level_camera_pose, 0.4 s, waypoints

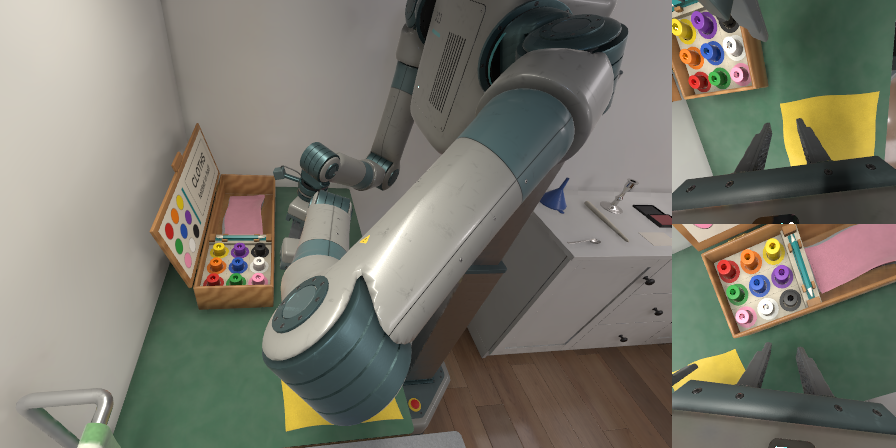R -35 629 637, -17 98 -2, 35 8 93, 46. L -12 629 462, -17 98 -2, 98 17 12, 46. Camera 1546, 8 65 76, 99 -12 0
R491657409483598498535508593046 L497657366483598498598517512046

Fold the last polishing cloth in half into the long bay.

R499659397487599497481501598046 L504659353487599498598513512046
